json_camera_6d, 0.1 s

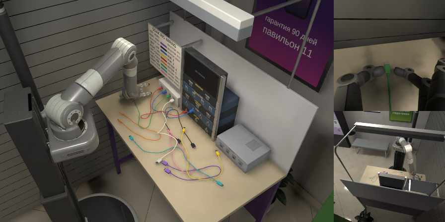R -240 -116 2034, -10 1 100, 95 -28 10, 21, tips 0 -23 158, 30 123 159, 0 21 160, -30 122 159. Camera 1338, 0 -73 -69
{"arm": {"position": [-0.240, -0.116, 2.034], "rotation": [-0.282, -0.959, -0.012, 0.955, -0.282, 0.095], "gripper": 0.021, "thumb": [0.000, -0.023, 0.158], "index": [0.030, 0.123, 0.159], "middle": [0.000, 0.021, 0.160], "ring": [-0.030, 0.122, 0.159]}}

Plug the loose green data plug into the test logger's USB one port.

{"arm": {"position": [-0.240, -0.106, 2.040], "rotation": [-0.290, -0.957, -0.010, 0.951, -0.290, 0.106], "gripper": 0.021, "thumb": [0.000, -0.024, 0.158], "index": [0.030, 0.126, 0.156], "middle": [0.000, 0.021, 0.160], "ring": [-0.030, 0.125, 0.156]}}
